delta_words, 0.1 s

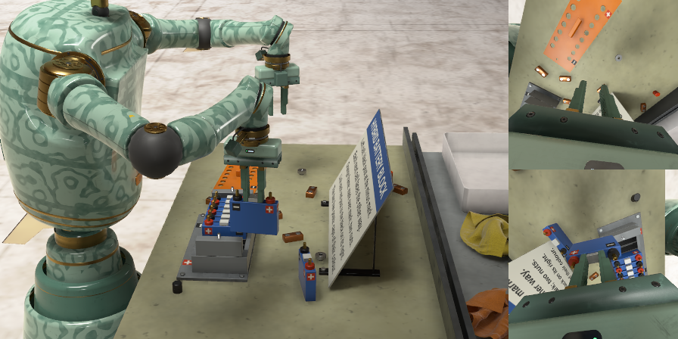R -13 673 1505, 0 100 -1, -97 0 23, 20. L 49 663 2039, -1 100 -1, 96 1 27, 26. Base. Camera 875, -1 38 93, 100 2 0

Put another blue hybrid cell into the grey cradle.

R left 42 away 52 ccw 5 close 20 L right 0 tipaway 0 B500500500
